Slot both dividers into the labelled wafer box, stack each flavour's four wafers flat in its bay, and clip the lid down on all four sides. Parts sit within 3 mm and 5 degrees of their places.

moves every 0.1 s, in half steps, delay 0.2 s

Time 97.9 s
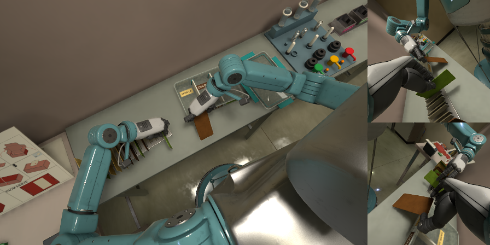C570 R504670320500600500411500454033t516514609i516579608m506544566e591645332 L475674302524596512416527452000t515460625i522447626m504446626e432632217

R522456576501506498500 L591506494519502469500e538546484
R524478590502508497500 L588508495519502469500e544550486
R524494590501510496500 L576520496516502472500e550552491
R523500578500510497500 L561530497512502479500
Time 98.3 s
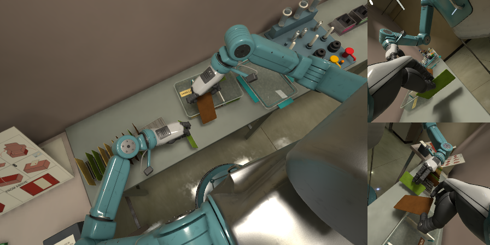C570 R508658333502600501410502457033t516514609i516579608m506544566e592638339 L495675301546586524425552459000t515460625i522447626m504446626e440642213

R517502556501506498500 L534534499507502488500
R510502536 L514530498502502494500
R504500518501502498500 L501518498
hold
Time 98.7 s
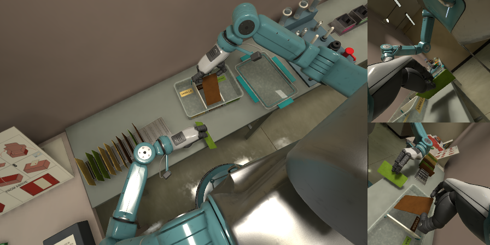C570 R513658348504600501407504462033t516514609i516579608m506544566e595635341 L506681301557577530432564464000t515460625i522447626m504446626e449649212

L500500500
hold
R498508499
R498540499 L499504502500498500500
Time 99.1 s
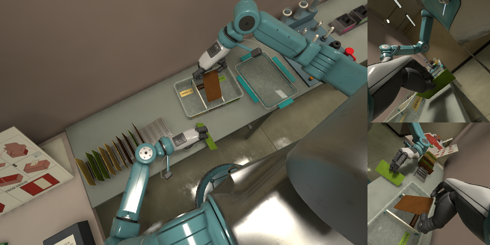C570 R513658350504600501407504463033t516514609i516579608m506544566e595635342 L506682301557576530432565464000t515460625i522447626m504446626e449650212

R498572499502498501500 L502508501499496502500
R502574494 L503512502499496502500
R503556492 L502510501
R497534510 L500506500500498500500
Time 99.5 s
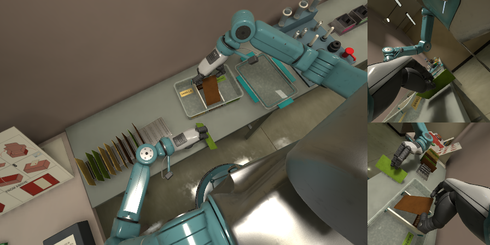C570 R513669349504600502408504462033t516514609i516579608m506544566e597639338 L507684301556577530433564463000t515460625i522447626m504446626e449650212

R490522530 L500502500
R484518541
R482522539
R485526532
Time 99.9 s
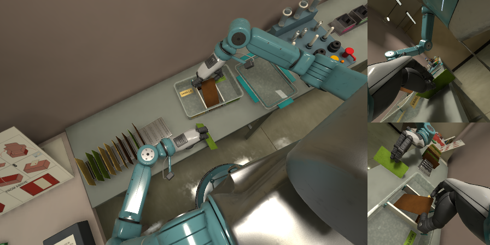C570 R511676354504600502408504462033t516514609i516579608m506544566e594640338 L507684301556577531433564462000t515460625i522447626m504446626e450650212

R491530521
R497532510
R500530500
R501520496
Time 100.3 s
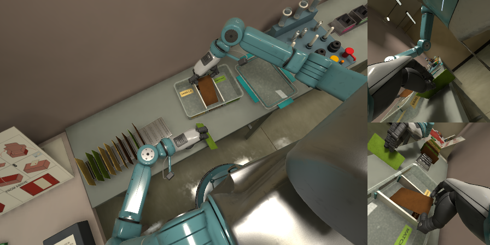C570 R509682359504600502408504462033t516514609i516579608m506544566e591639338 L507684301556577531433564462000t515460625i522447626m504446626e450650212

R501510496
R501504498
hold
hold
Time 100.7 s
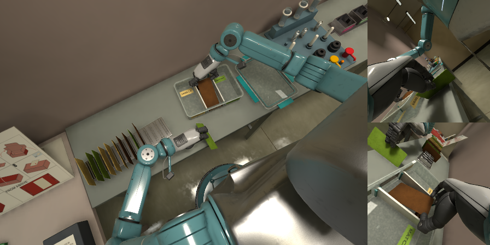C570 R509685358504600502408504462033t516514609i516579608m506544566e591640337 L507684301556577531433564462000t515460625i522447626m504446626e450650212

Rt500503499i500497500 Lt500496499i499503499m500502499
Rt500501500i500499500 L498500499t500499500i500501500m500501500
Rt500499501i500500501 Lt500501500i500499500m500499500
Rt500498502i500501502 Lt500501500i500499500m500498500
Rt499498503i499502503 Lt500502500i500498500m500497500
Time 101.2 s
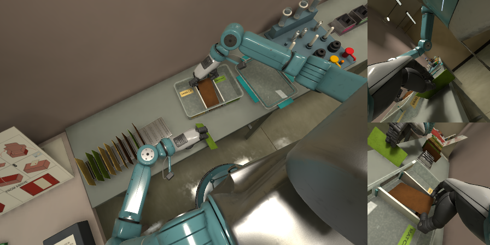C570 R509685358504600502407504462033t516514609i516580609m506544566e591640337 L506684301556577531433564462001t515461625i522446626m504446626e450650212

Rt500499502i500502503m500500503 Lt500502500i500497500m500497500
Ri500501502m500500505 Lt500505500i500493500m500495500
Rm500500505 Lt500505499i500493499m500495499
R500496500i500501501 L496502499i500495499
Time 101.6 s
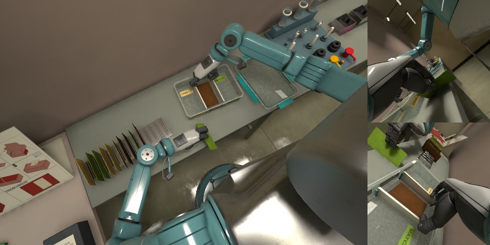C570 R509685358504600502407504462036t515512612i515581612m506544569e591640337 L507684301556577531433564462007t515464625i521443626m504442626e450650212

R500486500 L491502495i500498500
R498472493m500500501 L488496493
R496460479500498500500m500500502 L485486491
R493464457 L479472488
